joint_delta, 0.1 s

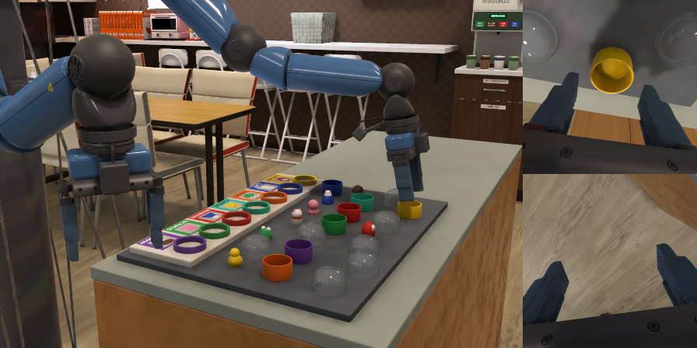R joints 5 16 99 0 -115 29, 515 -251 940, 0 0 -100, 56 83 0, 94. L joints 18 40 45 2 -74 -13, 675 394 868, 20 2 -98, -9 100 0, 64. Torso joints 737. Base. Camera 1062 -728 1226, -54 80 -27, 83 56 -1

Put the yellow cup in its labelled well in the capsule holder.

L500502496500502500497
